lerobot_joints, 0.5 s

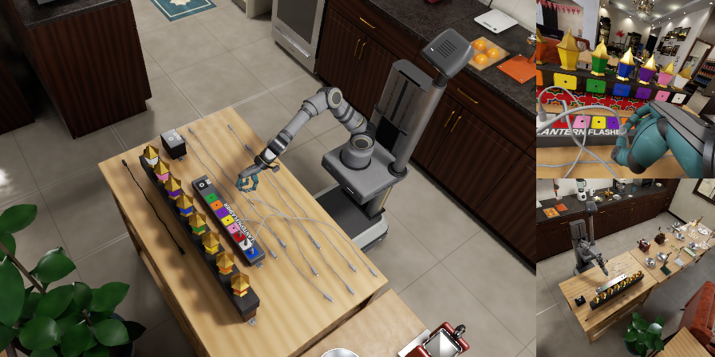R joints 50 40 64 85 -62 31 73, 657 -22 119, 32 39 -86, 85 -52 8, 3, tips 15 28 90, 16 48 92, 5 38 53. Torso joints 416. Base. Camera 1178 745 1444, -38 -47 -80, -82 57 5
{"j1.pos": 50.4, "j2.pos": 40.5, "j3.pos": 64.3, "j4.pos": 85.2, "j5.pos": -62.0, "j6.pos": 30.7, "j7.pos": 73.2, "grip.pos": 4, "thumb_x.pos": 15.5, "thumb_y.pos": 27.6, "thumb_z.pos": 90.4, "index_x.pos": 16.1, "index_y.pos": 48.4, "index_z.pos": 91.8, "middle_x.pos": 5.2, "middle_y.pos": 38.0, "middle_z.pos": 52.6, "t1.pos": 415.9, "forward.pos": 0.0, "left.pos": 0.0, "turn_left.pos": 0.0}

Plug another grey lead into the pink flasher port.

{"j1.pos": 31.2, "j2.pos": 50.6, "j3.pos": 50.9, "j4.pos": 71.5, "j5.pos": -71.0, "j6.pos": 20.6, "j7.pos": 98.6, "grip.pos": 0, "thumb_x.pos": 16.0, "thumb_y.pos": 36.1, "thumb_z.pos": 86.8, "index_x.pos": 16.9, "index_y.pos": 40.2, "index_z.pos": 87.1, "middle_x.pos": 5.2, "middle_y.pos": 37.6, "middle_z.pos": 53.2, "t1.pos": 415.6, "forward.pos": 0.1, "left.pos": 0.0, "turn_left.pos": 0.0}
